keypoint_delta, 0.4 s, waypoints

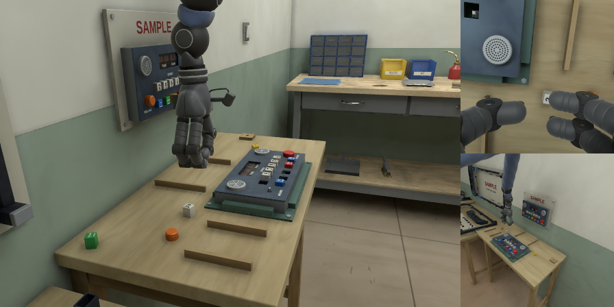R -71 283 720, 4 100 -5, -29 -4 -96, 22, tips 0 -23 159, 15 21 161, -15 21 160. Base. Camera 404, -1 34 94, 100 2 0

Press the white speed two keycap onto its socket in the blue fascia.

R467568481498500494481500512t500500500i500500500m500500500
